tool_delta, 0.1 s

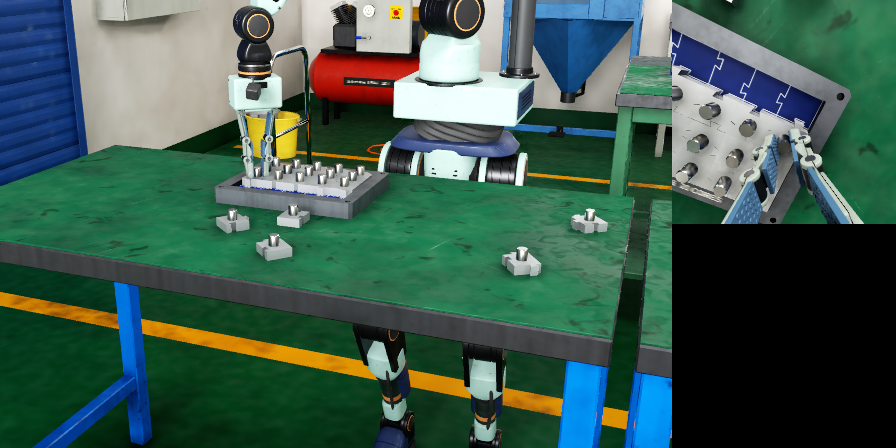R -161 424 1566, -1 100 0, -95 -1 -32, 17. Base. Camera 480, 0 33 94, 100 0 0

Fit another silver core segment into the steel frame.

R500500499500500500483 B500500500
